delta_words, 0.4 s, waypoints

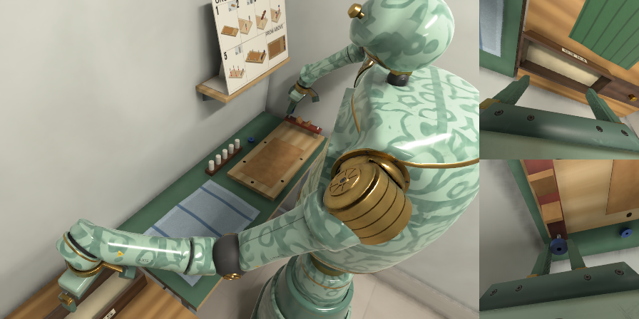R 293 768 1228, -19 97 14, -57 1 -82, 30. L -302 702 330, -23 97 10, -38 1 -92, 110. Base. Camera 882, 4 67 74, 100 -6 0

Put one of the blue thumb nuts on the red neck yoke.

R left 2 down 11 near 1 close 30 L right 0 B500500500
